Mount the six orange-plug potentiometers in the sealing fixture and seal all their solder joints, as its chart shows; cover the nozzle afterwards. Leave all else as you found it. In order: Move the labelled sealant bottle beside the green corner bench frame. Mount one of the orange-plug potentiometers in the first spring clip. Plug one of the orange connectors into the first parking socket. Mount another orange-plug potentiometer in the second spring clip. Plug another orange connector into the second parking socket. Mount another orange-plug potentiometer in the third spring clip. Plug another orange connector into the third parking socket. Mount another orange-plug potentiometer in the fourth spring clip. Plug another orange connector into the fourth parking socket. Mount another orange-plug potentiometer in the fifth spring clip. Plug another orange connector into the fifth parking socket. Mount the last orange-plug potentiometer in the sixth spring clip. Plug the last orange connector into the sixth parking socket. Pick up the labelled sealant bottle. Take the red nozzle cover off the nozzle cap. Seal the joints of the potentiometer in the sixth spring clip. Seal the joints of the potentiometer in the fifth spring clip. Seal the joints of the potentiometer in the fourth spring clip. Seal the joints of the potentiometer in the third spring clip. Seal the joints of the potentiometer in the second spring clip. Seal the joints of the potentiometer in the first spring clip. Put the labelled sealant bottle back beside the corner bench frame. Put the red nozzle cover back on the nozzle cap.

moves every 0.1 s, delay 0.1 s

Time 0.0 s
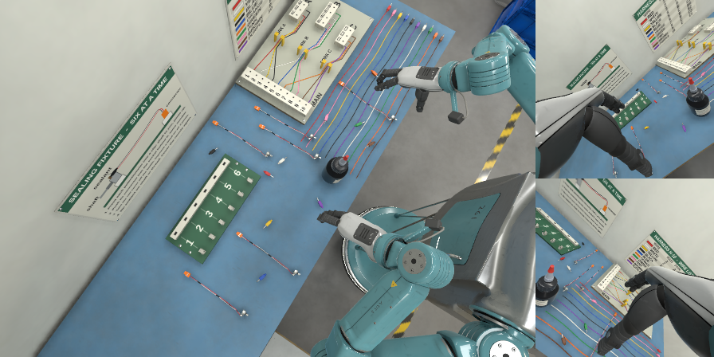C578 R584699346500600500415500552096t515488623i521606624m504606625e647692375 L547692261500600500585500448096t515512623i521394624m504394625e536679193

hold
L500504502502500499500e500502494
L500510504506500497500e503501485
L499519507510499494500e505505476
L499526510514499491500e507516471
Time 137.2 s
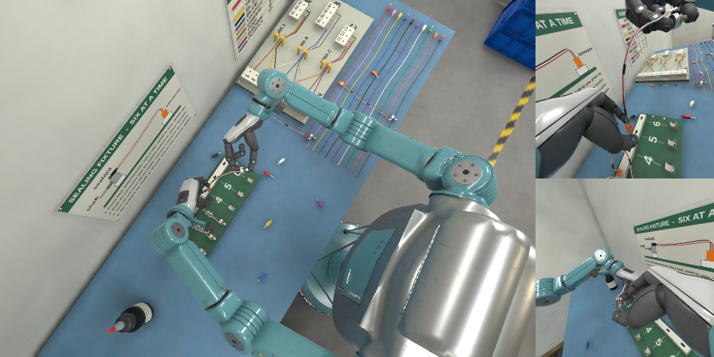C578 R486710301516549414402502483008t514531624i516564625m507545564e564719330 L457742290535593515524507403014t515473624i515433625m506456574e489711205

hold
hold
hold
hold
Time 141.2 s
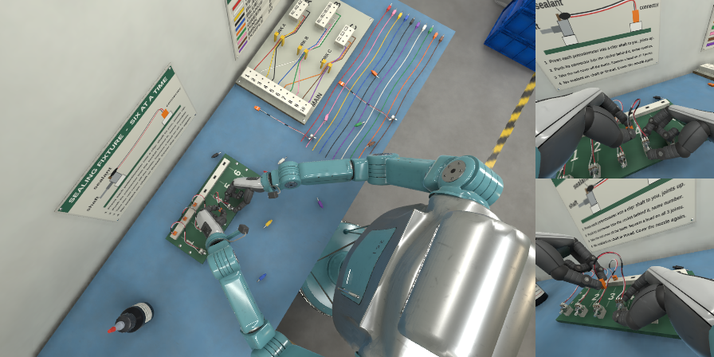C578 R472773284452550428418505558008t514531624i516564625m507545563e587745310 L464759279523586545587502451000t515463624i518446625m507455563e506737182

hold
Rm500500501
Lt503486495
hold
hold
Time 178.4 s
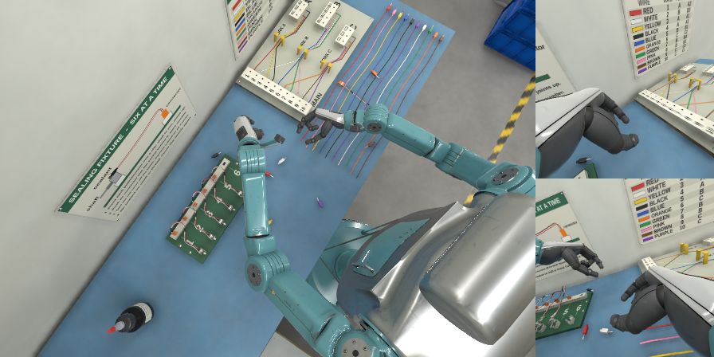C578 R530756339433553448442507581018t515524624i515570625m506544574e643743317 L491750343532588535568505427014t515473624i516433625m506456574e501722236

R532505509509497490500 L508498489499505501500
R541507511512496488500 L510497487498507501500
R545507513514496486500 L511497485498508502500
R545506513514496486500 L512497485498507502500
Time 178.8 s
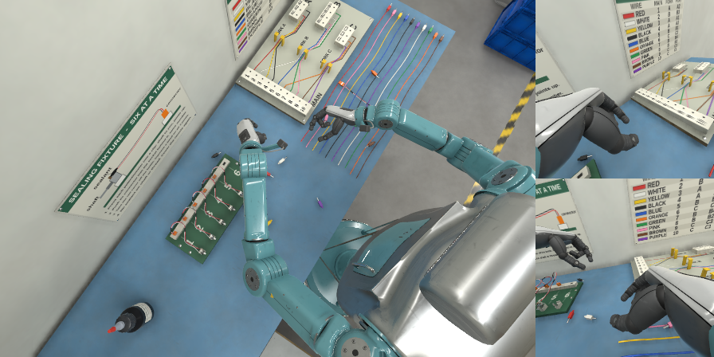C578 R542758343442567453440504580018t515524624i515570625m506544574e652740320 L494749339533589532563505422014t515473624i516433625m506456574e500723233

R545505512513496486500 L512497484498507501500
R545503512513495486500 L511497485498508501500
R545501513514495485500 L511498485498508501500
R544501513514496485500 L511497485498508501500
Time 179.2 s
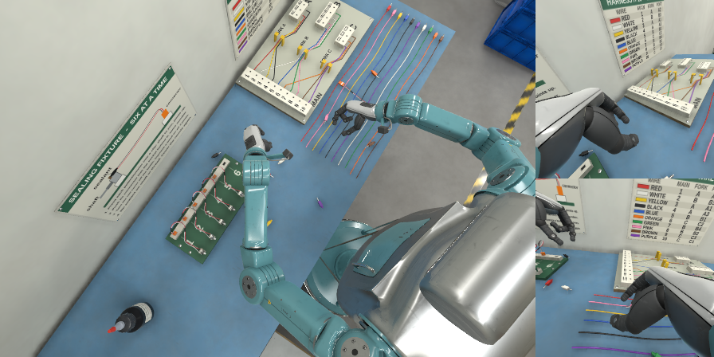C578 R564761350462587468435500576018t515524624i515570625m506544574e669728325 L500748332534591525552504415014t515473624i516433625m506456574e498724228

R544501512513496486500 L512497484498508501500
R544501512513495486500 L512497485498508502500
R545502512513495486500 L512497485498507502500
R545504512513496486500 L511497485498507501500
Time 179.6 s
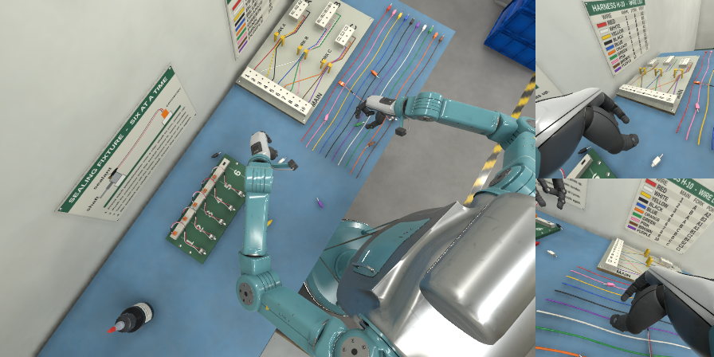C578 R584762356482597485431499572018t515524624i515570625m506544574e682715327 L505746325534592519543503410014t515473624i516433625m506456574e496725224

R544510511514496485500 L511497485498508501500
R543516511514496485500 L511497485498508501500
R540520511512496487500 L510498486498507501500
R535521509510497489500 L509498489498506501500
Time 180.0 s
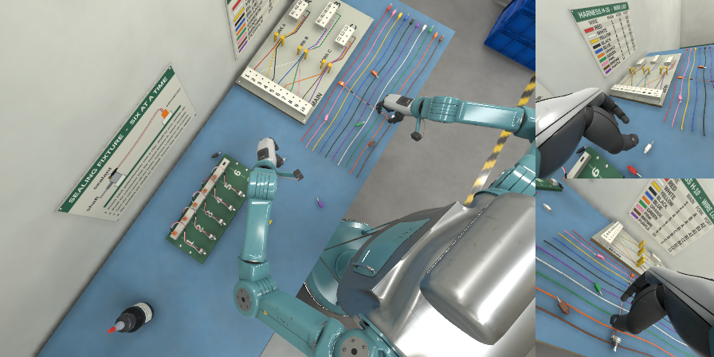C578 R603767362502600504426499567018t515524624i515570625m506544574e690704325 L509745319534593513533501406014t515473624i516433625m506456574e494725220

R526517506508498492500 L507498492499504501500
R516511504505499495500 L504499495499502501500
R507505502502499497500
hold
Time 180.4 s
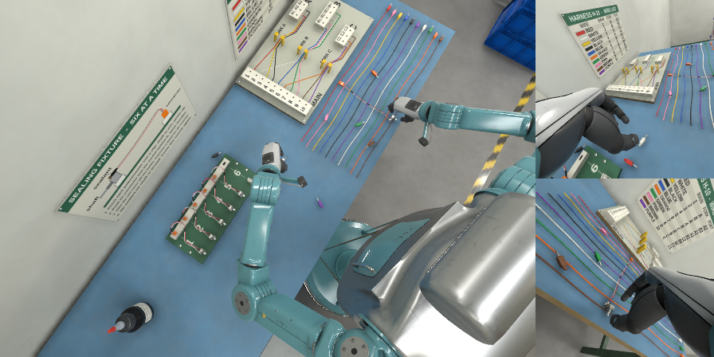C578 R613773365511598514424499565018t515524624i515570625m506544574e693704323 L512745316533594510528500404014t515473624i516433625m506456574e494724219

L500500500
hold
hold
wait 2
R499502499504500497500
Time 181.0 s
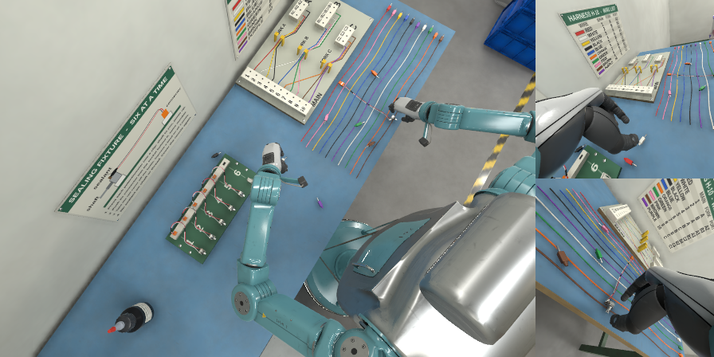C578 R613773365513598514424500565018t515524624i515570625m506544574e693703323 L512745315533594510528500404014t515473624i516433625m506456574e494724219

R498504498509500493500
R497506497512499491500
R497507497514499489500
R497508497515499488500
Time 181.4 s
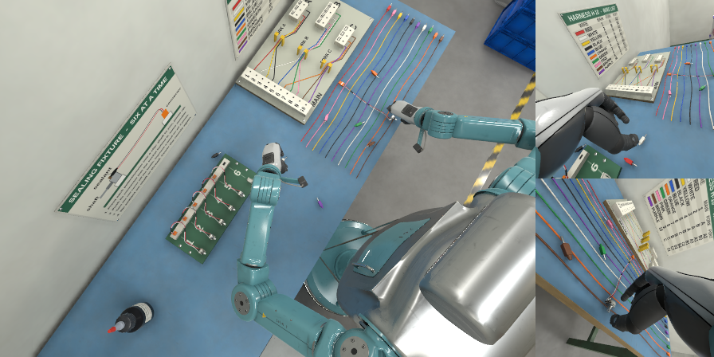C578 R613775365524592530423499564018t515524624i515570625m506544574e689713320 L512745315533594510528500404014t515473624i516433625m506456574e494724219

R497507497514499489500
R498509498510499492500
R498511499506499496500
R499510499
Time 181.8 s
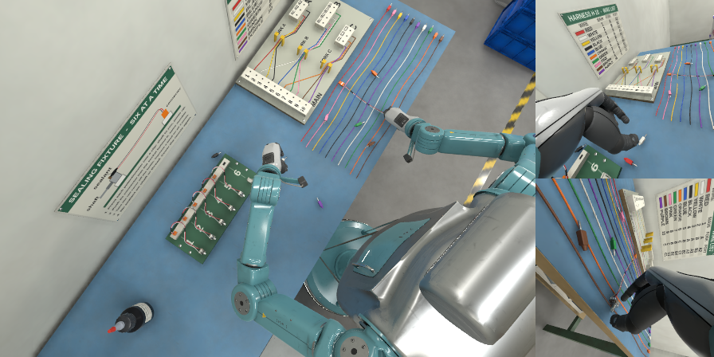C578 R612779364534583544422498563018t515524624i515570625m506544574e685722316 L512745315533594510528500404014t515473624i516433625m506456574e494724219

R500507499
hold
hold
hold
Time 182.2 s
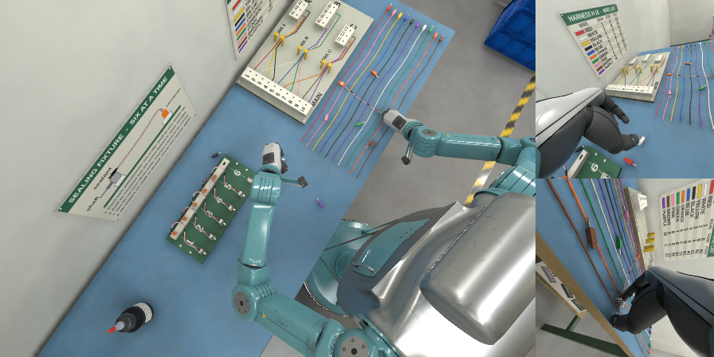C578 R612780364533583544422498563018t515524624i515570625m506544574e685723315 L512745315533594510528500404014t515473624i516433625m506456574e494724219

hold
Rt500504500i500496500
hold
Rt500504500i500496500
Rt500503500i500496500
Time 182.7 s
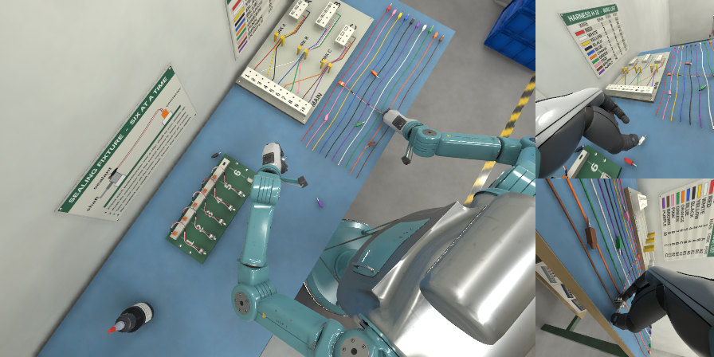C578 R612780364533583544422498563012t515527624i515566625m506544574e685723315 L512745315533594510528500404014t515473624i516433625m506456574e494724219

Rt500503500i500496500
Rt500503500i500495500
Rt500499500i500499500
Rt500505499i501494498m500500499
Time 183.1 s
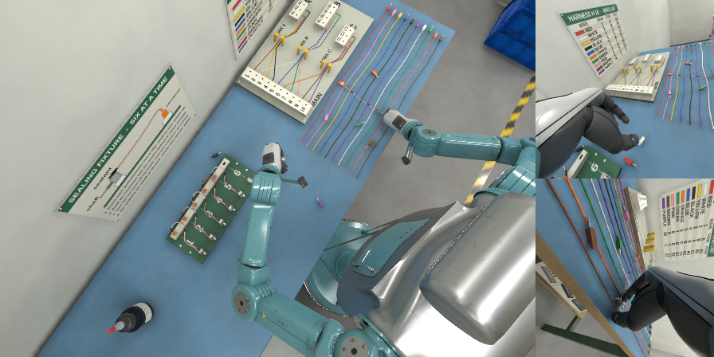C578 R612780364533583544422498563010t515529624i515564626m506544574e685723315 L512745315533594510528500404014t515473624i516433625m506456574e494724219

Rt501510497i502489496m500500497
Rt501514496i502487496
Rm500500497
Rt501514496m500500497
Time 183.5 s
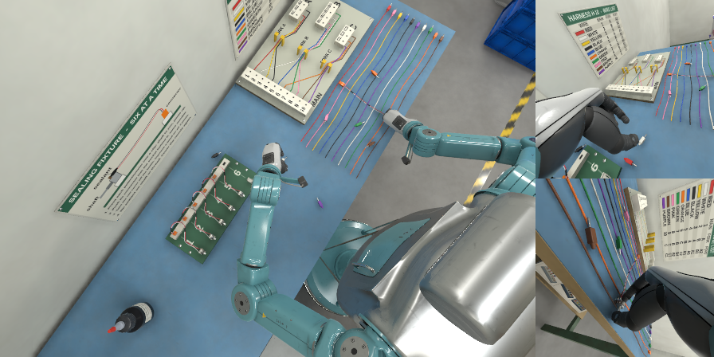C578 R612780364533583544422498563008t515530624i515562625m507544571e685723315 L512745315533594510528500404014t515473624i516433625m506456574e494724219

R499496501m500500497
R498489502m500500497
R495480504497499501500 L500501500
R491473507491497502500i502487496m500500497 L500502500
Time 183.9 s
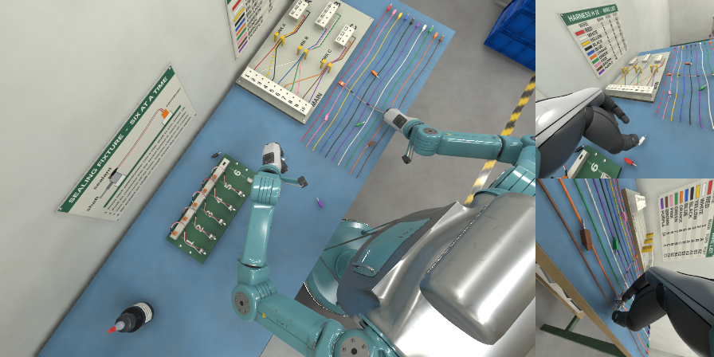C578 R611776365533584543422498562008t515530624i515562625m507544567e685721317 L512745315533594510528500404014t515473624i516433625m506456574e494724219

R487470509486494503500
R485472510483493504500m500500497 L500502500
R485474510482493505500 L500502500
R486475510481493505500 L500502500
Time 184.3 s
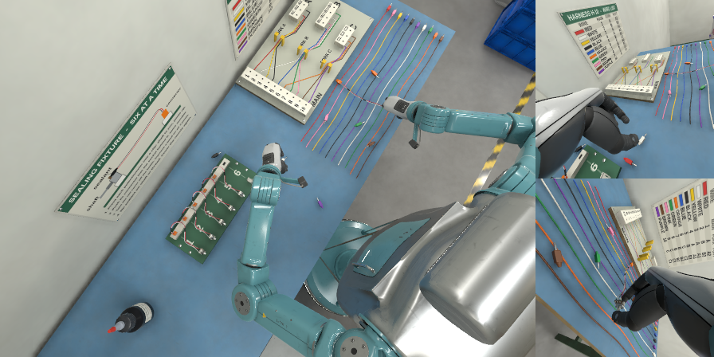C578 R605765368525593526416508554008t515530624i515562625m507544564e684710328 L512746315533594510528500404014t515473624i516433625m506456574e494725219

R485475510481493505500m500501498 L500502500
R485475510481493505500
R485476510481493505500 L500502500
R485476510482493505500
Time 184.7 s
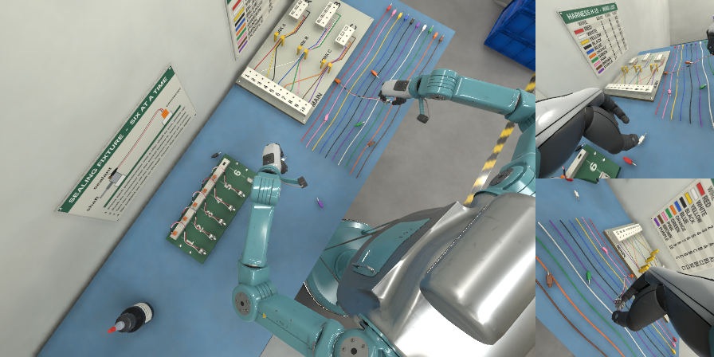C578 R598755371518598502411516542008t515530624i515562625m507545562e679705336 L512746315533594510528500404014t515473624i516433625m506456574e494725219

R485476509482493505500 L500502500
R484476509481493505500
R483477506481493505500 L500502500
R480479502482493505500
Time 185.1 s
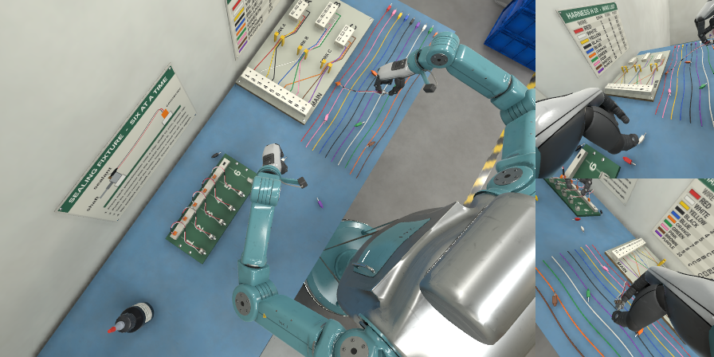C578 R592746374513597480406519530008t515530624i515562625m507545562e671707341 L512747315533594510528500404014t515473624i516433625m506456574e494725219

R477481493482493505500 L500502500
R471484482482493505500 L500502500
R467487472482493504500 L500502500
R464488465482493504500 L500502500
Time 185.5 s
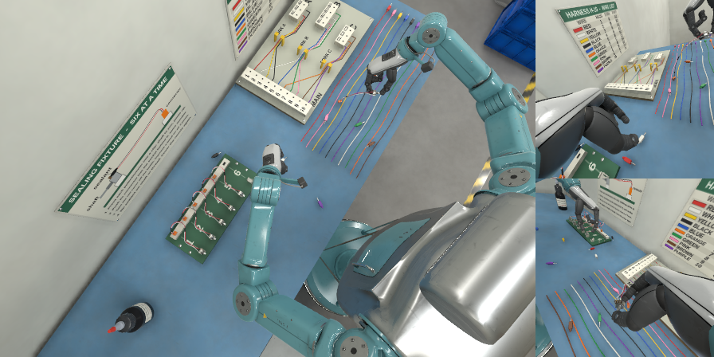C578 R580737366510588454402518513008t515530624i515562625m507545562e653711346 L512748315533594510528500404014t515473624i516433625m506456574e494726219

R462489462482493505500
R462490462482493505500 L500502500
R462490462482493505500
R461490461482493505500 L500502500
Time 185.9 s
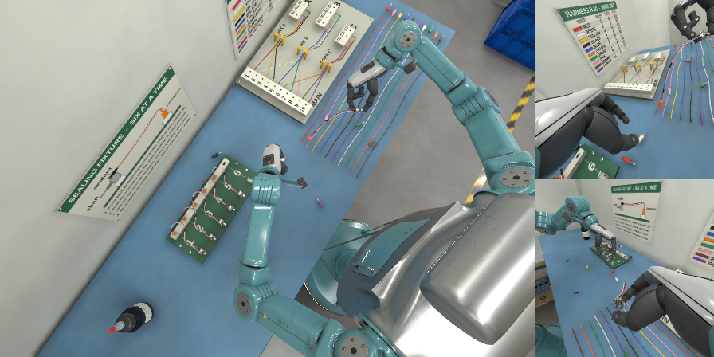C578 R566733351511576436401514500008t515530624i515562625m507545562e643715346 L512749315533594510528500404014t515473624i516433625m506456574e495726218

R462490462483493505500
R465492465484494504500 L500502500
R471493470486495503500 L500502500
R476494475488496503500
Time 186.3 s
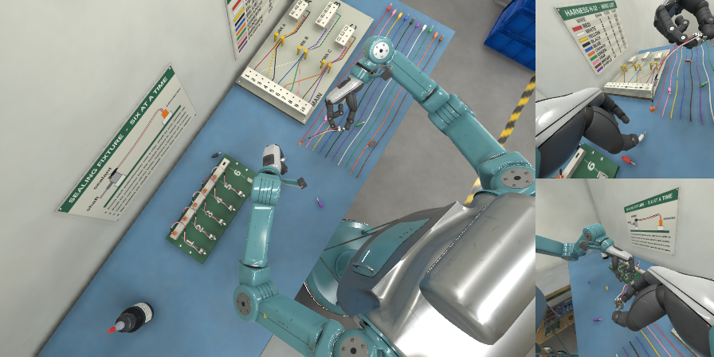C578 R551728335514559420401507488008t515530624i515562625m507545562e628720343 L512749315533594510528500404014t515473624i516433625m506456574e495726218

R482495482491497503500 L500501500
R489497489494498502500
R494499494
hold
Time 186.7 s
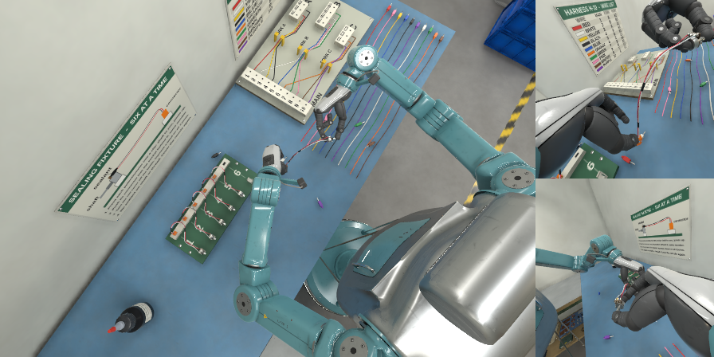C578 R545726328516550415401502483008t515530624i515562625m507545562e620722340 L512750315533594510528500404014t515473624i516433625m506456574e495726218

hold
R500500500
hold
hold
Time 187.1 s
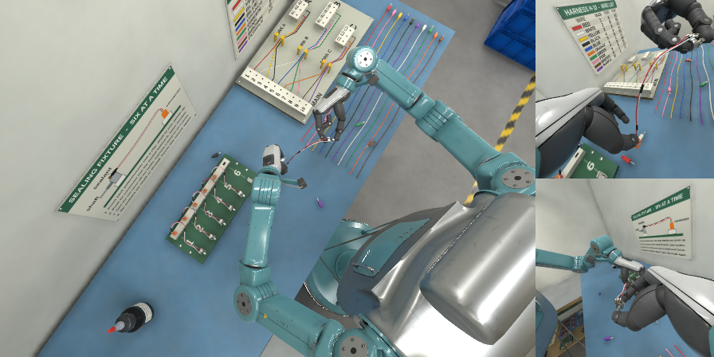C578 R545726328516550415401502483008t515530624i515562625m507545562e620722339 L512750315533594510528500404014t515473624i516433625m506456574e495726218

hold
hold
hold
hold
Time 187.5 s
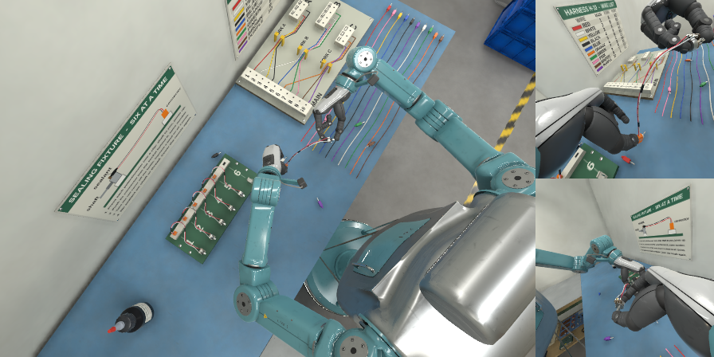C578 R545726328516550415401502483008t515530624i515562625m507545562e620722339 L512750315533594510528500404014t515473624i516433625m506456574e495726218

Rt502513496
hold
hold
hold
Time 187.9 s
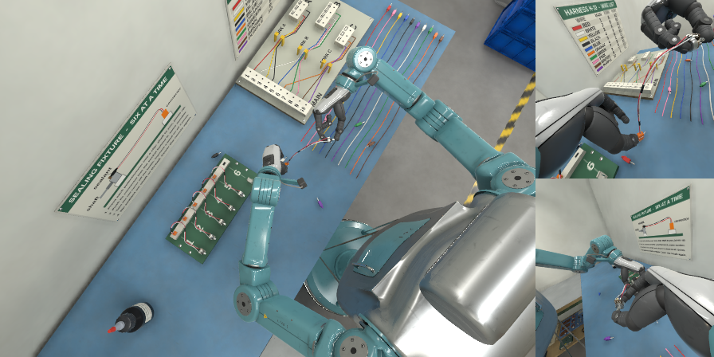C578 R545726328516550415401502483008t516530624i515562625m507545562e620722339 L512750315533594510528500404014t515473624i516433625m506456574e495726218

hold
L503508501497499503500
L506516501494498506500
L508522500494498507500
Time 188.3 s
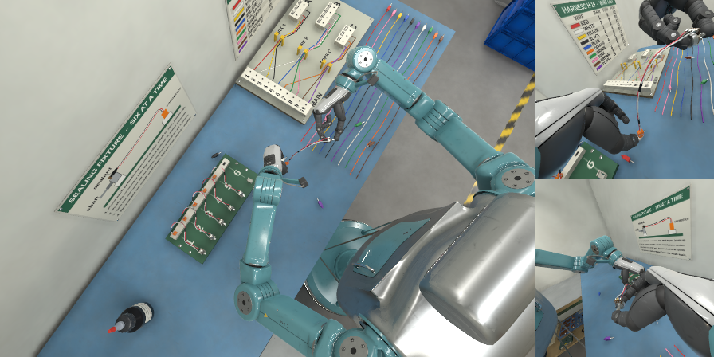C578 R545726328516550415401502483008t516530624i515562625m507545562e620722339 L513753316529595506529497404014t515473624i516433625m506456574e496727220

L508523498496498505500
L507516496498499503500
L504507495
L502502495
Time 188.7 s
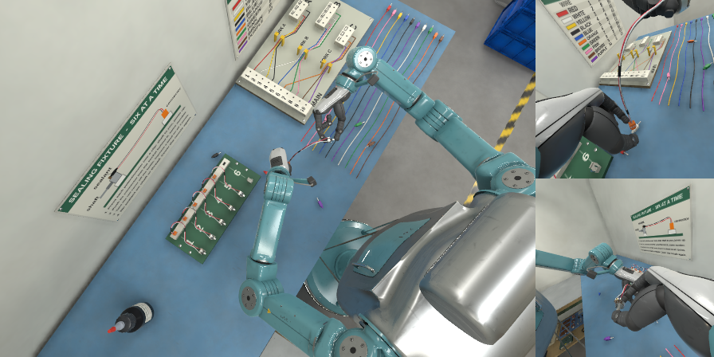C578 R545726328516550415401502483008t516530624i515562625m507545562e620722339 L516759314524597503531495405014t515473624i516433625m506456574e498729220

L501501496
L501500498
hold
hold
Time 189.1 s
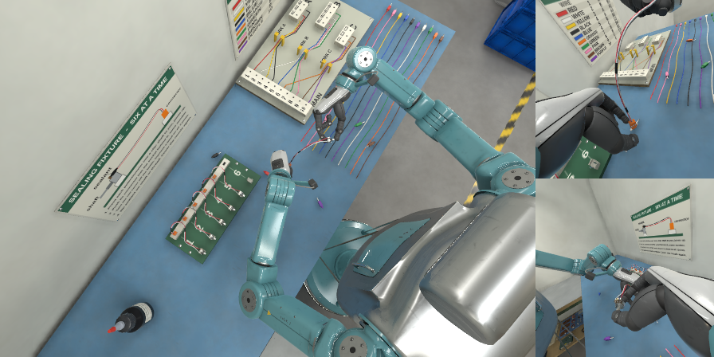C578 R545726328516550415401502483008t516530624i515562625m507545562e620722339 L516760313524597503531495405014t515473624i516433625m506456574e498729219

hold
hold
L503501502501497494500t500496500i500504500
L505502505501495489500
L503502505501496491500i500504500
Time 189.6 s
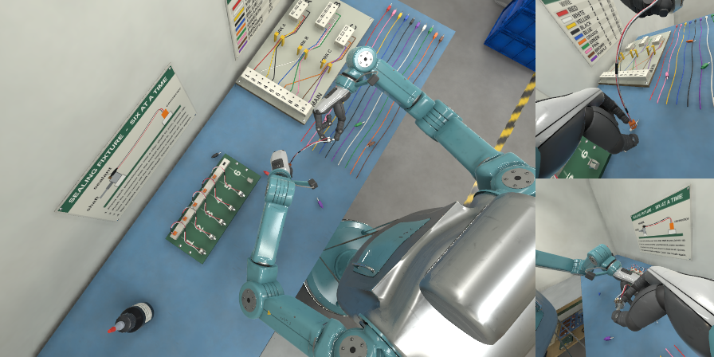C578 R545726328516550415401502483008t516530624i515562625m507545562e620722339 L517760314530595504533494406011t515471624i516435625m506456574e499730219

L500501504t500497500i500504500
L500500503i500504500
L500500503t499497500i500504500
Lt499497500i500504500
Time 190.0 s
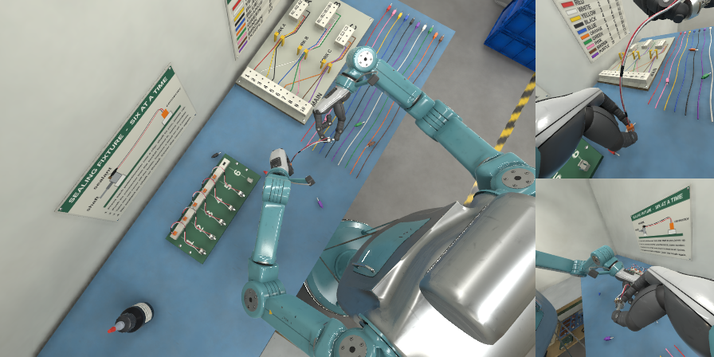C578 R545726328516550415401502483008t516530624i515562625m507545562e620722339 L518760316535594506535493407005t516468624i516439625m506456574e500730220

Lt500497500i501504500
Lt500497500i500505500
Lt500497500i500505500
Lt500501500i500501500
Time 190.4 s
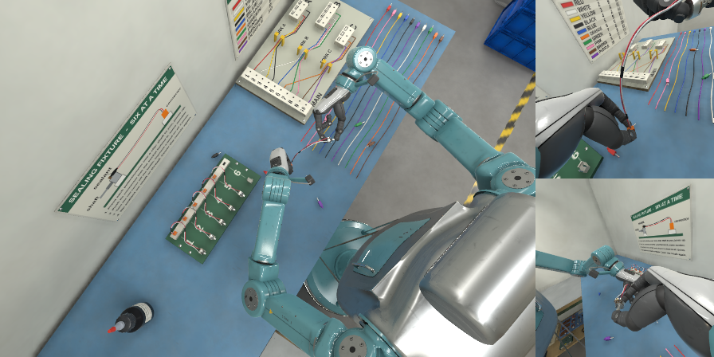C578 R545726328516550415401502483008t516530624i515562625m507545562e620722339 L517760316534594506535493407000t515465624i516444626m506456574e500730220

Lt501497499i501504498m500500499
Lt501492498i501507497m500500497
hold
Lm500500497
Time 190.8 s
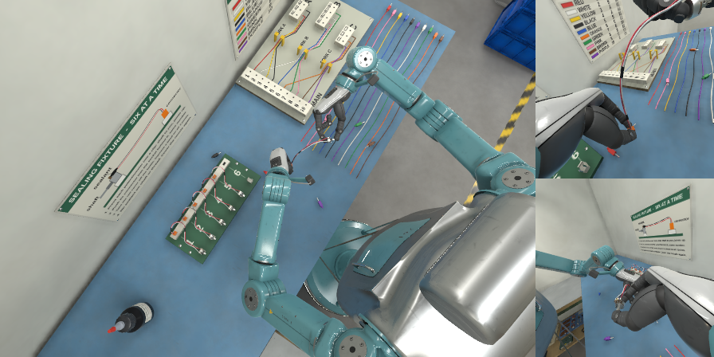C578 R545726328516550415401502483008t516530624i515562625m507545562e620722339 L518760316534594506535493407000t515464624i516445625m506456572e500730220

R496503499500502500500 L495499499500498500500t501489496i502510496m500500497e496497498
R487508496500505500500 L488498498501495500500t501486495i502513495m500500497
R476514492500509501500 L478496496503491499500i502514495m500500497
R466521488500514501500 L468495493503488498500m500500497
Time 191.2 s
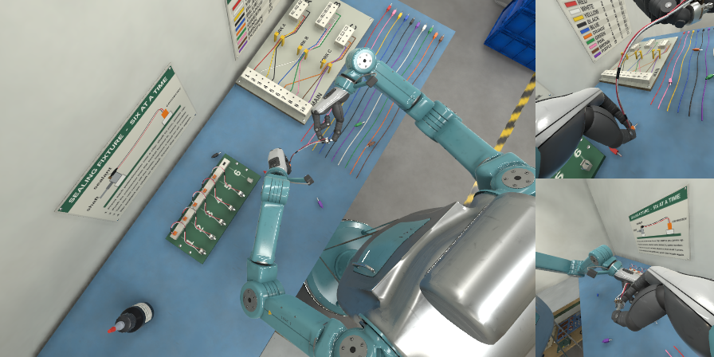C578 R542727327513550414401502486008t516530624i515562625m507545562e619723339 L515760316534594507538493408000t515463624i516446625m506456569e499730219

R461525486500517501500 L463494492504486498500m500500497
R459526485500518501500 L461494492504485498500t502486495m500500497
R458526485500519501500 L461494492504485498500
R458527485501519501500 L461494493504485498500m500499498
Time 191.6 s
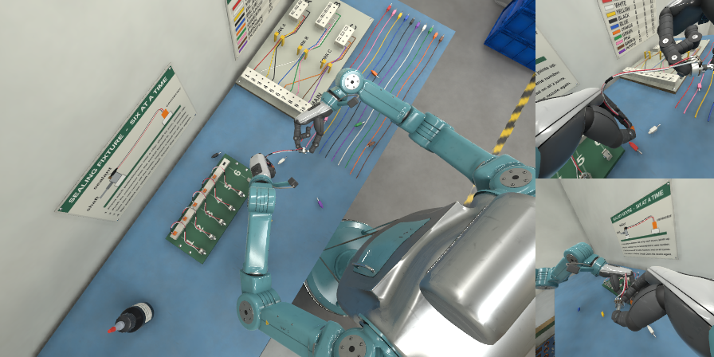C578 R524738320491549414401501511008t516530624i515562625m507545562e616731330 L499757312534592521557497418000t515463624i516446625m507456565e496730210

R458526485501519501500 L461494493504485499500
R458526485501519501500e490510483 L461495492504485499500
R458526485500519501500e489507485 L462495492504485498500
R458527485500518501500e485507481 L462494493504485498500
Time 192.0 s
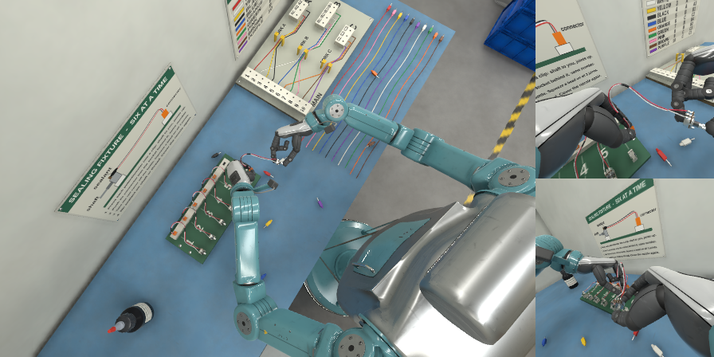C578 R506749314468550419407500537008t516530624i515562625m507545562e611736322 L482755309530589533574500432000t515463624i516446625m507455564e495729205

R460529485501517501500 L467497491504485499500
R463533486501516501500 L477501489503487499500
R473535489501513501500 L495507488502490499500
R487534494 L515513488
